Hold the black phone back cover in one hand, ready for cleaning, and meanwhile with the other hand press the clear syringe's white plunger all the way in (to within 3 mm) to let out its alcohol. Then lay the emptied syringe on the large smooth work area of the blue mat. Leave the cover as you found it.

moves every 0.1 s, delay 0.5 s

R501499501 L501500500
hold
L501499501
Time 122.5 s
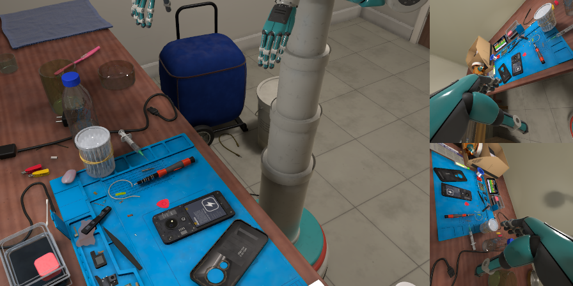C541 R475577440500600500455500411063t510492581i514569582m503570583r492570580l481569568e481536509 L529590426500600500545500589063t510508581i514431582m503430583r492430580l481431568e590564442

R502500500 L502499501
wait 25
R499500500499506500500 L500499492497506499500
R496500499499512500500 L498498484495512498500
R495501498499515500500 L497498479493515498500
R495501498498515500500 L497498477493517498500
R495501499498515500500 L497497477493517498500
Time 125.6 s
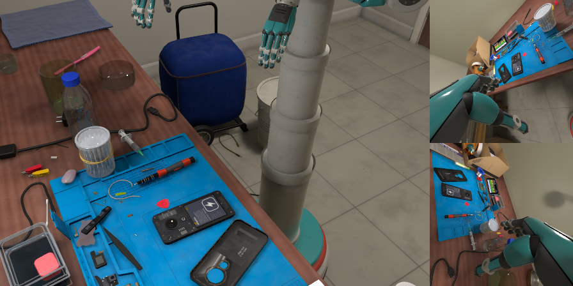C541 R475578440500600500455500411063t510492581i514569582m503570583r492570580l481569568e481536509 L529590426500600500545500589063t510508581i514431582m503430583r492430580l481431568e590564442

R495501499499515500500 L498497478493517498500
R495501499499515500500 L498498478493517498500
R495501499498515500500 L497498477492517497500
R495501499498515499500 L497498477492517497500
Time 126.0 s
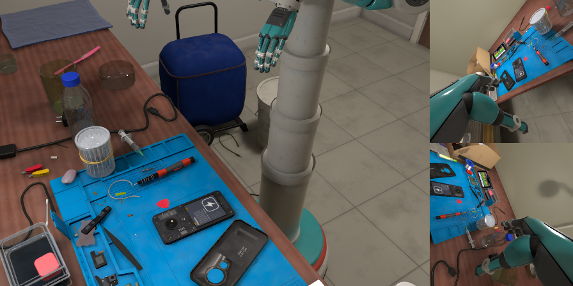C541 R472578439500600498436498423063t510492581i514569582m503570583r492570580l481569568e484541508 L527590417503599490565506576063t510508581i514431582m503430583r492430580l481431568e591563434

R495501499499515499500 L497498478493517498500
R495501499499515500500 L497497478493517498500
R496501499499515500500 L498497477493517498500
R496501499498515500500 L498498478493517498500
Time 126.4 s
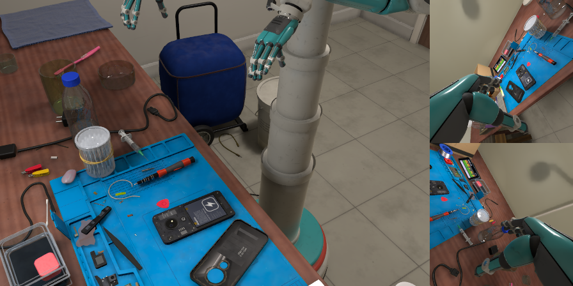C541 R470579438500600496422498437063t510492581i514569582m503570583r492570580l481569568e487547505 L525589408502598480580510559063t510508581i514431582m503430583r492430580l481431568e593559425

R495501499498515500500 L498498478493517497500
R495501499499515500500 L498498478493516497500
R495501499499515500500 L497498478493516498500
R495501499499515500500 L497498477492517498500
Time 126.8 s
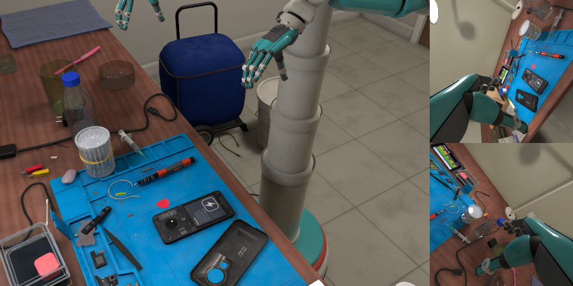C541 R467580437500600494409497459063t510492581i514569582m503570583r492570580l481569568e489551501 L523588396499595468594512532063t510508581i514431582m503430583r492430580l481431568e594555417

R495501499498515499500 L498498477492517498500
R495501499498515499500 L498498478493517497500
R495501499499515500500 L498498478493517497500
R495501499499515500500 L498497479493517498500
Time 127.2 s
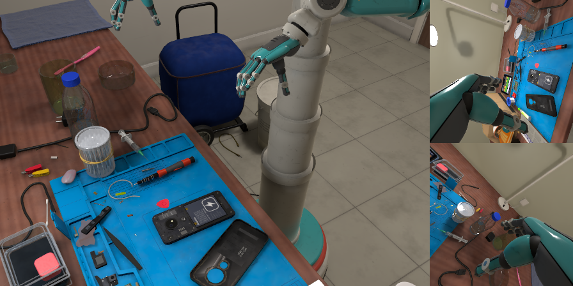C541 R464580436499600492403497477063t510492581i514569582m503570583r492570580l481569568e492554496 L521587388494592460599511511063t510508581i514431582m503430583r492430580l481431568e594549409

R495501499498515500500e500502486 L498498479494517498500
R496501499498513500500 L498498481494515498500
R496500500499512500500 L499496481493512498500
R496500500499511500500 L499496482493512497500e485499500
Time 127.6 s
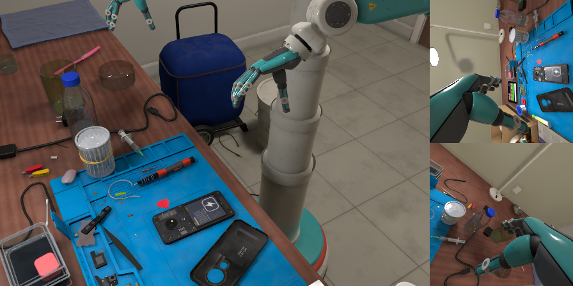C541 R462581436498600490400498499063t510492581i514569582m503570583r492570580l481569568e494557491 L520587377486587453599507484063t510508581i514431582m503430583r492430580l481431568e591541402

R496501499499513500500 L498496482494515497500e482510506
R495501499499514499500 L497497482494516498500
R495501499499513499500 L498498484494515499500
R496501500499512500500 L499498486494513499500
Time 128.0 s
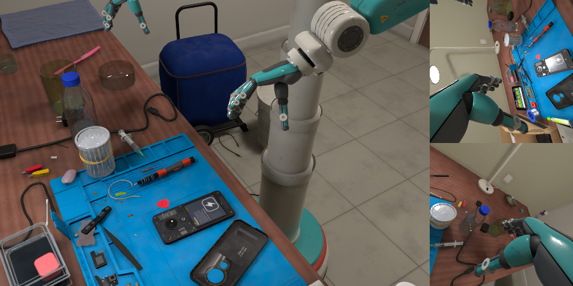C541 R459582435496599489402498522063t510492581i514569582m503570583r492570580l481569568e494558486 L518586366478582448592500461063t510508581i514431582m503430583r492430580l481431568e584531397

R498500500499508500500 L501498494496509499500
R500499501499504500500
R501499501
L504498502500500500500
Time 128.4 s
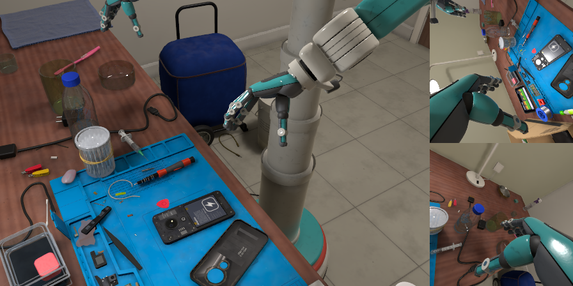C541 R457582434494599489408499540063t510492581i514569582m503570583r492570580l481569568e495558481 L516585358469578446582493443063t510508581i514431582m503430583r492430580l481431568e575534400

hold
hold
hold
hold
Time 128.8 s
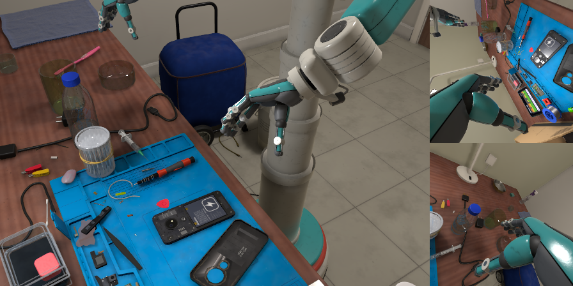C541 R456583434494599488411500545063t510492581i514569582m503570583r492570580l481569568e495558479 L516585357466577446578491438063t510508581i514431582m503430583r492430580l481431568e568533402

R502499501
R503498502 L503498503
hold
L503497503
hold
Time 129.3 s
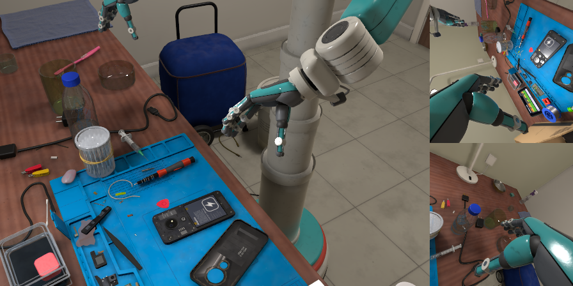C541 R456583434494599488411500545063t510492581i514569582m503570583r492570580l481569568e495558479 L516585356466578447578492438063t510508581i514431582m503430583r492430580l481431568e566533403

hold
hold
hold
hold
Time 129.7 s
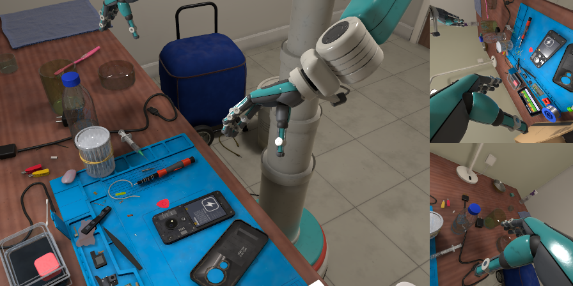C541 R456582434494599488411500545063t510492581i514569582m503570583r492570580l481569568e495559479 L516585356466578447578492438063t510508581i514431582m503430583r492430580l481431568e566533403

Re496498499
Re485492504
Re475485507
Re472480506
Re473479504
Re475478501
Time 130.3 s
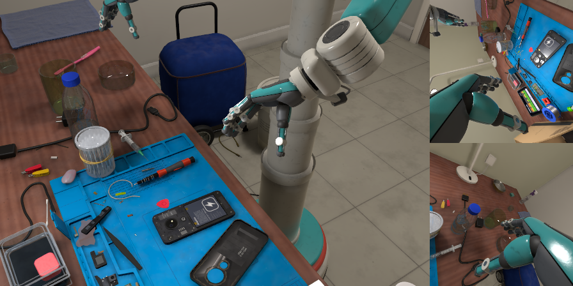C541 R456582434494599488411500545063t510492581i514569582m503570583r492570580l481569568e495558479 L516585356466578447578492438063t510508581i514431582m503430583r492430580l481431568e566533403

Re477477499
Re479476497
Re482477495
R502499501e484478493
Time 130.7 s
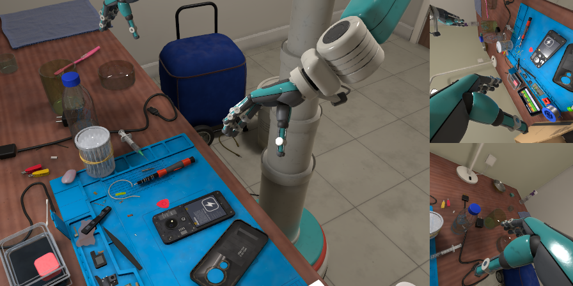C541 R456582434493599488411500545063t510492581i514569582m503570583r492570580l481569568e484551483 L516585356466578447578492438063t510508581i514431582m503430583r492430580l481431568e565532403

Re487479492
Re489480491
Re491481490
Re492482490
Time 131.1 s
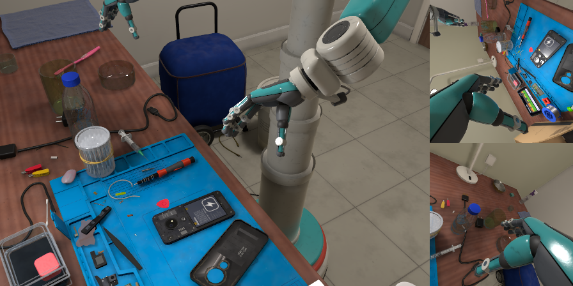C541 R456582434493599488411500545063t510492581i514569582m503570583r492570580l481569568e475541483 L516585356466578447578492438063t510508581i514431582m503430583r492430580l481431568e565532403

R502500501e494482489 Le497499501
Re495483488
Re496483488 L503498504
Re497487490
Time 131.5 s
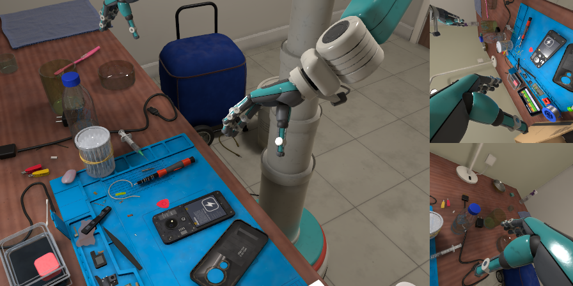C541 R456582434493599487411500545063t510492581i514569582m503570583r492570580l481569568e470532480 L516585356466578447578492438063t510508581i514431582m503430583r492430580l481431568e566533403

Le498500500
R502499501
hold
hold
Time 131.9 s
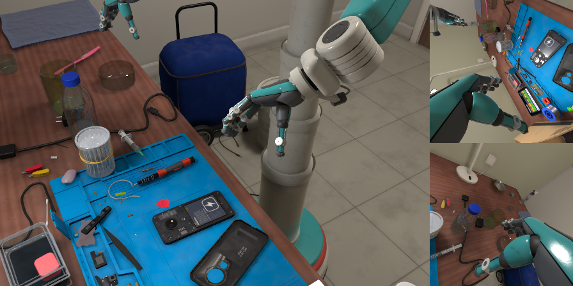C541 R456582434493599487411500545063t510492581i514569582m503570583r492570580l481569568e467524477 L516585356466578447578492438063t510508581i514431582m503430583r492430580l481431568e566533403

hold
hold
R502498501 L503497503e510503496
Re499503499 Le518506492
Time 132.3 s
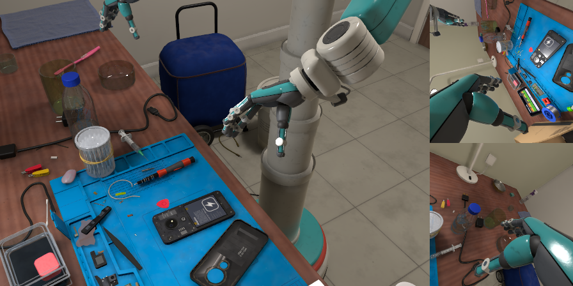C541 R456582434493599487411500545063t510492581i514569582m503570583r492570580l481569568e467522476 L516585356466578447578492438063t510508581i514431582m503430583r492430580l481431568e565533403

Re499505499 Le518508492
Re499508500 Le515508492
Re498510502 L502497503e513508492
R501498501e498511502 Le512509492
Re498512502 Le510510493
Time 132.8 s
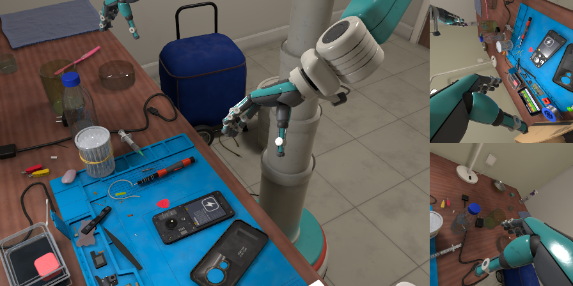C541 R456582434493599487411500545063t510492581i514569582m503570583r492570580l481569568e467523476 L516585356466578447578492438063t510508581i514431582m503430583r492430580l481431568e570534401

Re498513502 Le508510493
Re498514501 Le507509494
Re499514501 Le506509494
Re499515501 Le504510495
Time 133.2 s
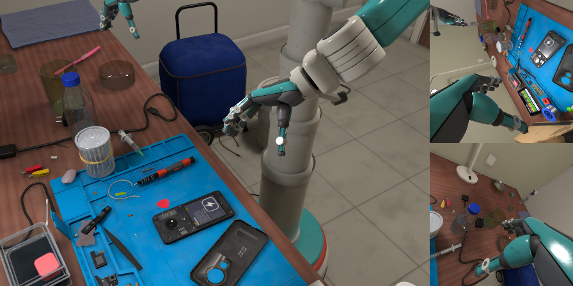C541 R456582434493599488411500545063t510492581i514569582m503570583r492570580l481569568e466526478 L516584357466578447578492438063t510508581i514431582m503430583r492430580l481431568e577538398

R501500501e499514500 L502499502e503510496
Re499512499 Le502508497
Re499510498 Le500507497
Re499508498 Le499506498
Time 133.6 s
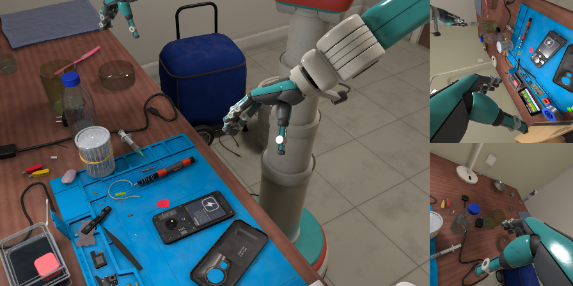C541 R456582434493599488411500545063t510492581i514569582m503570583r492570580l481569568e465532480 L516584357466578447578492438063t510508581i514431582m503430583r492430580l481431568e581542395

L502500502
R502500500
hold
hold
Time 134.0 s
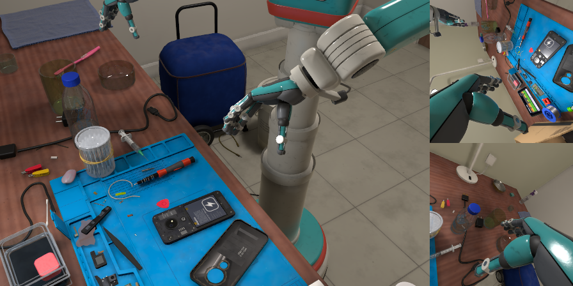C541 R456582434493599488411500545063t510492581i514569582m503570583r492570580l481569568e465537481 L516584357466578447578492438063t510508581i514431582m503430583r492430580l481431568e583545393

hold
hold
hold
hold
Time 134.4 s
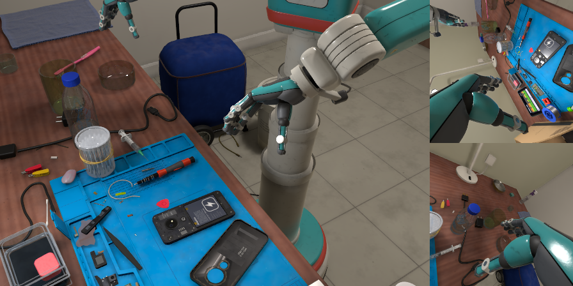C541 R456582434493599488411500545063t510492581i514569582m503570583r492570580l481569568e465538481 L516584357466578447578492438063t510508581i514431582m503430583r492430580l481431568e584546393

R501500501e500504498 L501501501e497504500
R501504501e500511498 L501504501e497513501
R502510501e500519498 L502510502e497521502
R502516501e500523498 L502515502e497526502
R501521501e500527498 L502521502e496530502
R501523501501500500500e500529498 L501524501e495531502
R501523501e500528497 L501523501e495529502
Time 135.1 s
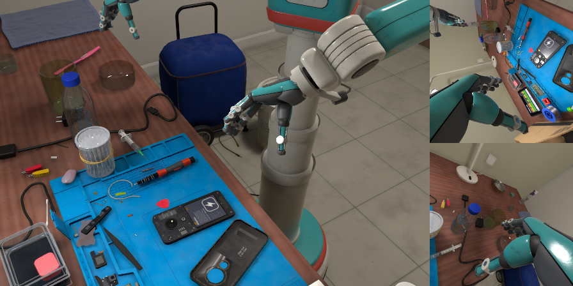C541 R456583434493599488411500545063t510492581i514569582m503570583r492570580l481569568e465540481 L516585357466578447578492438063t510508581i514431582m503430583r492430580l481431568e584548393

R501521501500500500500e500526498 L502521501500500500500e496527501
R502518501e500524498 L502518502e497524500
R502518501e500523498 L502518502e497524500
R501518500e500523497 L502518502e497523500
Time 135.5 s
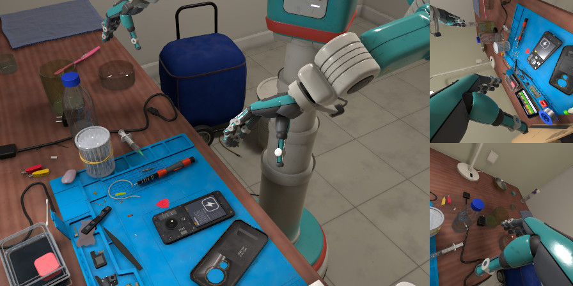C541 R456591434494599488411500545063t510492581i514569582m503570583r492570580l481569568e465551481 L516593357466578447578492438063t510508581i514431582m503430583r492430580l481431568e584560394

R501518500e500523497 L501518501e497522500
R501518501e500523498 L501518501e497522499
R501519501e500524498 L502519501e497524499
R501519501e500524498 L502519501e498524499
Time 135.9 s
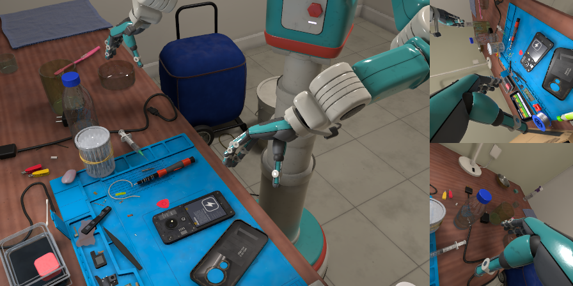C541 R456600434494599488411500545063t510492581i514569582m503570583r492570580l481569568e465561481 L516602357466578447578492438063t510508581i514431582m503430583r492430580l481431568e583571394

R502521501e500526497 L501521502e497525500
R502519501e500525497 L502519502e497524500
R501518501e500523497 L502518501e497523500
R501518500e500523497 L501518501e497522499
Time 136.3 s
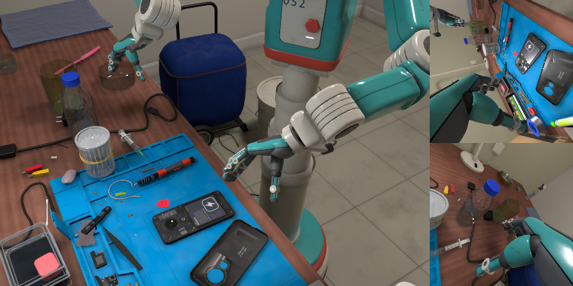C541 R456608434494599488411500545063t510492581i514569582m503570583r492570580l481569568e465570481 L516610357466578447578492438063t510508581i514431582m503430583r492430580l481431568e584581394

R501518500e500524497 L501518502e497523499
R502519501e500525498 L502518501e497524499
R502519501e500526498 L502519501e497525499
R501517501e499524498 L501517501e497524499
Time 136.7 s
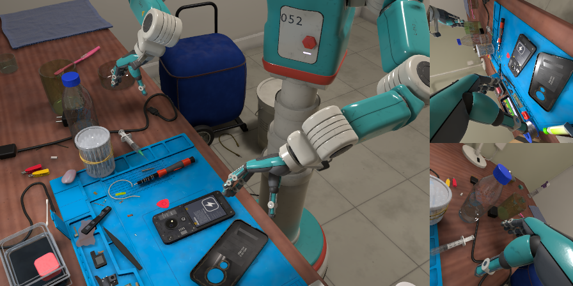C541 R456617434494599488411500545063t510492581i514569582m503570583r492570580l481569568e465580481 L516619357466578447578492438063t510508581i514431582m503430583r492430580l481431568e584591394

R501513501e499520498 L501512501e497522498
R501507501e499512498 L501506501e497514499
Le497506501
hold
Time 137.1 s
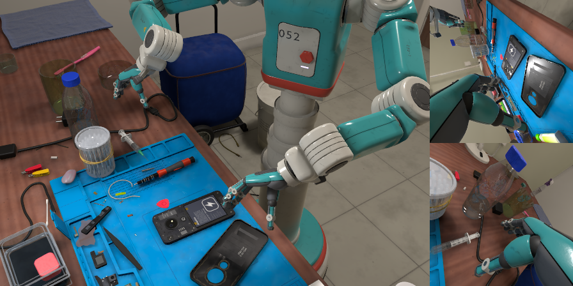C541 R456625434494599488411500545063t510492581i514569582m503570583r492570580l481569568e465590481 L517627357466578447578492438063t510508581i514431582m503430583r492430580l481431568e584601393

hold
hold
hold
hold
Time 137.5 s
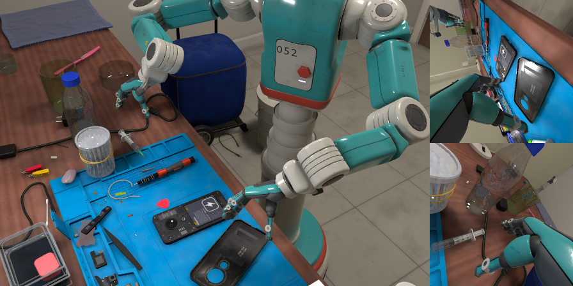C541 R456630434494599488411500545063t510492581i514569582m503570583r492570580l481569568e464595481 L516632357466578447578492438063t510508581i514431582m503430583r492430580l481431568e583608393

hold
Lt500495501i500502500m500490498r500507500l500505503
Li500507502m500487497r500514501l499509504
Li500519503m500488497r499519501l498515505
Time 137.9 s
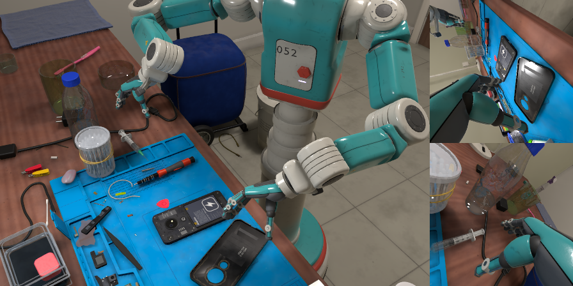C541 R456630434494599488411500545063t510492581i514569582m503570583r492570580l481569568e464595481 L516632357466578447578492438063t510508581i514431582m503430583r492430580l481431568e583608393

Lt500499500i501519502m500492497r499519499l498518504
Li501520500r500518497l500517502
Li500519497r501517495l503516499
Li499517496r502516493l505515497
Li499513495r502515491l506514495
Lr502513490l505513494
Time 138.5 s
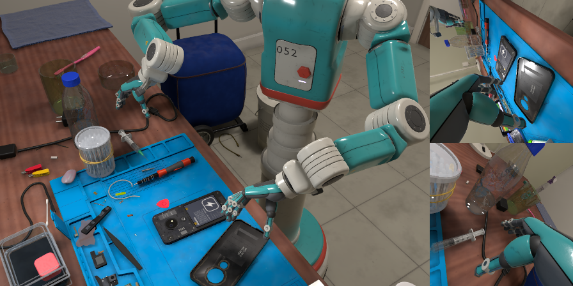C541 R456630434494599488411500545063t510492581i514569582m503570583r492570580l481569568e464595481 L516632357466578447578492438063t510503582i514443585m503417580r491446581l480443572e583608393

Li499504496r502512488l504510494
Li499504496r501508490l503506495
Li500504496r500504492l502503495
Li500504495r500501493l501502496
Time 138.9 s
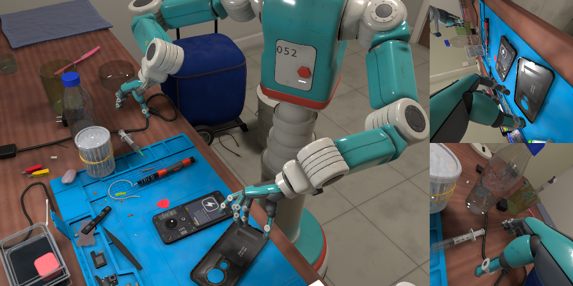C541 R456630434494599488411500545063t510492581i514569582m503570583r492570580l481569568e464595481 L516632357466578447578492438052t510503582i514468581m503414578r493469573l484466571e583608393

Li500503495r500500494l501502496
Li500502496r500499494l502502495
Lr500499495l502501495
Ll502501495
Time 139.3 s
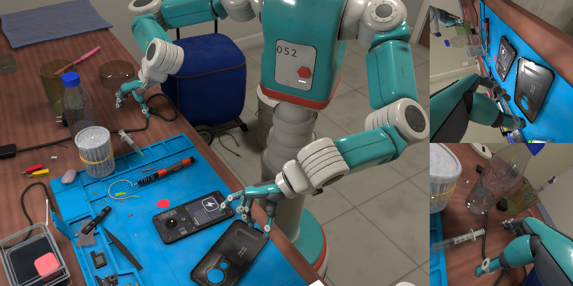C541 R456630434494599488411500545063t510492581i514569582m503570583r492570580l481569568e464595481 L516632357466578447578492438049t510503582i513473576m503414578r494481561l487476564e583608393

Ll501501495
Ll501500495
Ll501500495
Ll501500495
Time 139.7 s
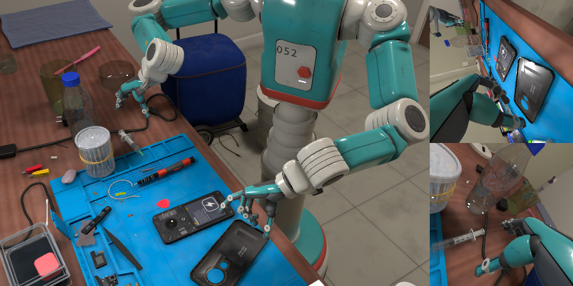C541 R456630434494599488411500545063t510492581i514569582m503570583r492570580l481569568e464595481 L516632357466578447578492438048t510503582i513477571m503414578r494480551l488479556e583608393

Ll501500495
Ri501500500r500490501l500497502
Rm501500500r500471495l502481504
Ri502500500r501458476l504462494
Rm501500500r502468465l504461476
Rm501500500r501485469l503477468
Rl501494479
Rl500500491
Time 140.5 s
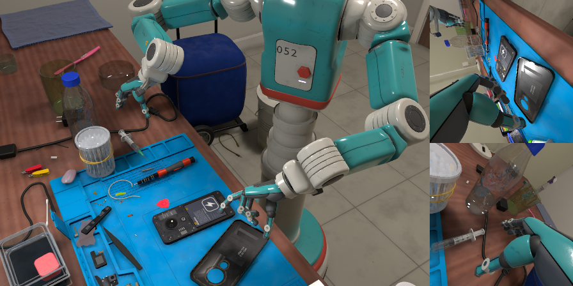C541 R456630434494599488411500545063t510492581i515569582m503570583r492550579l482557572e464595481 L516632357466578447578492438048t510503582i513477571m503414578r494480551l488479548e583608393

hold
Rt500508501i500493501m500493500l500500498 L500500500
Rt500513501i500487501m500488500 L498501497
R501500500t500509500m500488500 L496502493
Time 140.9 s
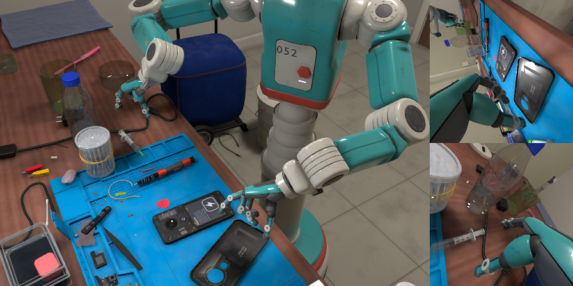C541 R456630434494599488411500545063t510492581i516569582m504570583r493526545l486525543e464595481 L516632357466578447578492438048t510503582i513477571m503414578r494480552l488479548e583608393

R500501500t500512500i499495500m500496500r500501499l501500499 L495502491
Rt500502500i500499500m500497500r500501500 L495502492
Rt501516499i499493500m500492499r500500499 L498501496
Rt500498500i500499500m500498500r500500501
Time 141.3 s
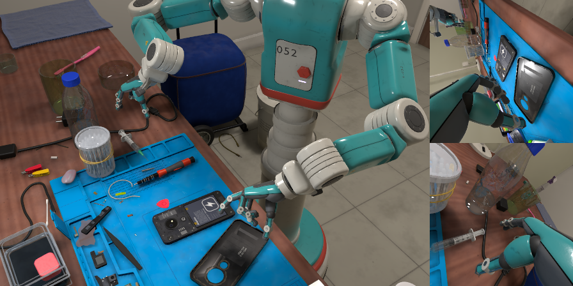C541 R456630434494599488411500545049t510501582i516560583m504561583r493526544l486525540e464595481 L516632356466578447578492438048t510503582i513477571m503414578r494480552l488479548e582608393

Rm500501500
hold
hold
L501499501
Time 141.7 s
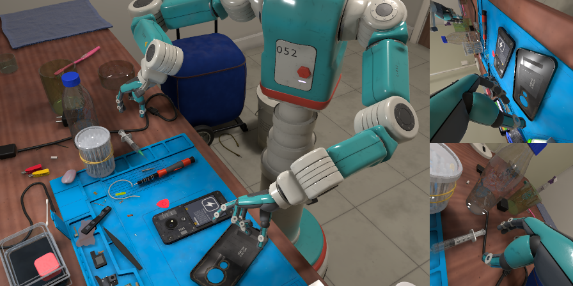C541 R456630434494599488411500545032t510512582i515554583m504554582r493527543l486525539e464596481 L513633352466578447578492438048t510503582i513477571m503414578r494480552l488479548e577606393

hold
hold
hold
hold
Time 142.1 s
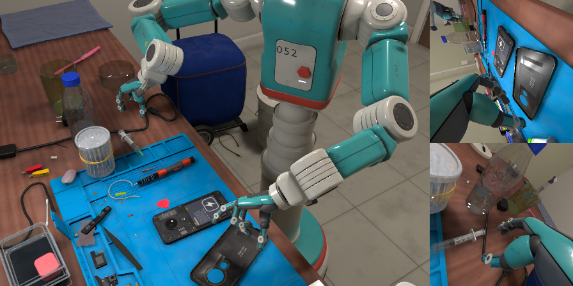C541 R456630434494599488411500545041t510506582i515556583m504557583r493527544l486525539e464596481 L514633352466578447578492438048t510503582i513477571m503414578r494480552l488479548e577606393

hold
hold
hold
hold
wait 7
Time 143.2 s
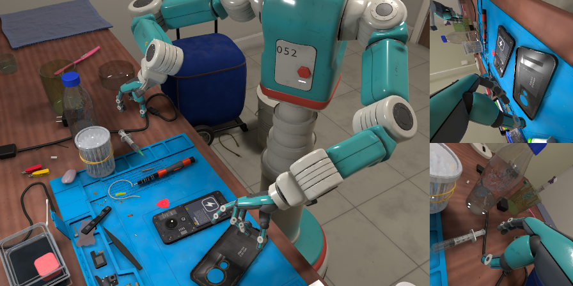C541 R456630434494599488411500545041t510505582i515556583m504557583r493527544l486525539e464596481 L513633352466578447578492438048t510503582i513477571m503414578r494480552l488479548e577606393

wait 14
R496506499 L501506502500501500500
R490513497499499501500 L501514502
R487520496 L501520501499501500500
R487523496 L500521502499502500500
R492522498 L500518502
R497517500 L502513502
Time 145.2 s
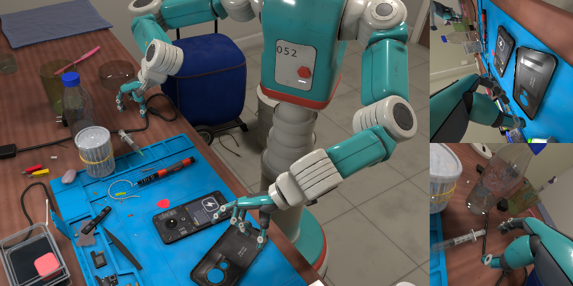C541 R455631434494599488411500545041t510505582i515556583m504557583r493527544l486525539e464596481 L513634352466578447578492438048t510503582i513477571m503414578r494480552l488479548e577606393

R501512500 L502509502
R501508500 L502507501
R501504501
L502500502
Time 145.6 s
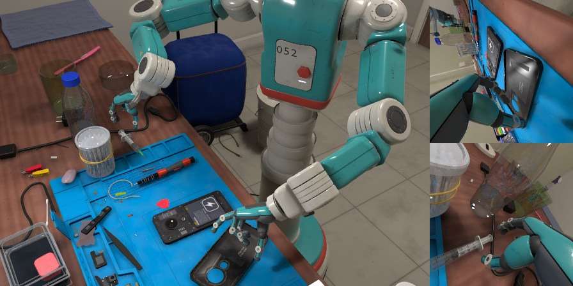C541 R450639432493599488410499544041t510505582i515556583m504557583r493527544l486525539e465599481 L513642352465577447577491436048t510503582i513477571m503414578r494480552l488479548e575609395

hold
hold
Lm501501501
Lm502501501
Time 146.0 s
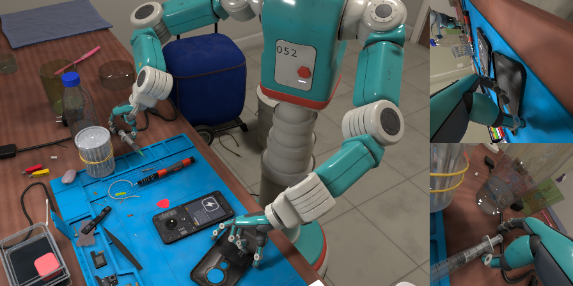C541 R449645432493599488410499544041t510505582i515556583m504557583r493527544l486525539e466600480 L513646352465577447576491436048t510503582i513477571m502414578r494480552l488479548e573610396

hold
Lm503501501
hold
hold
L502500502
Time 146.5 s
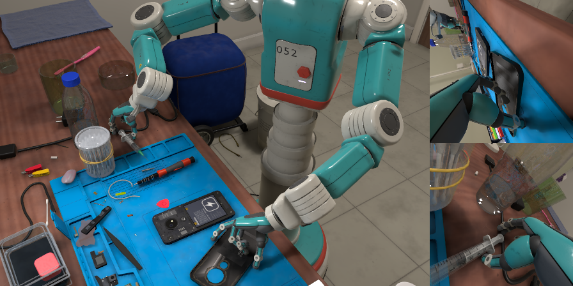C541 R449645432493599487410499544041t510505582i515556583m504557583r493527544l486525539e465600480 L513646352465577447576491436048t510503582i513477571m502414579r494480552l488479548e574610396

L502502502m503500500
Lm502500500
L501501502
R501500500
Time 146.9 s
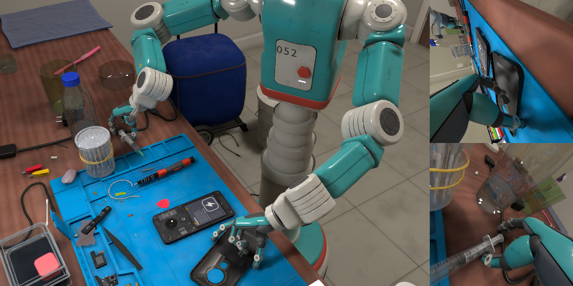C541 R449645432493599487410499544041t510505582i515556583m504557583r493527544l486525539e466600480 L513646352465577447577491436048t510503582i513477571m503414579r494480552l488479548e574610396

Lt502500500
Lt503500500
Rt500508500i500494500m500492500 Lt504499500
R501501501t500503500i500501500m500498500r500500499 L501499502t505499500
Rt500500499i500501500 L501498502
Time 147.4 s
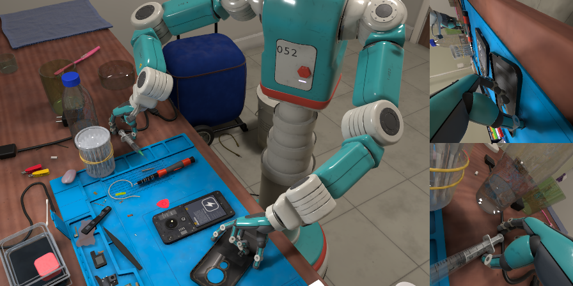C541 R450645432493599488410499544041t510505582i515556583m504557583r493527544l486525539e466600480 L513647353465577447577492436048t509503582i513477571m501414579r494480552l488479548e574610396

R501500501t500504500i500495500m500495500 Lt500499500
Rm500495501 Lt499499501
Ri500494499m500495500 Lt498499501
Rt500501500m500499500
Rt500506499i500496499m500497499 Lt500499500
Rt500510498i500495499m500496498r500500498l500500499 Lt500501499
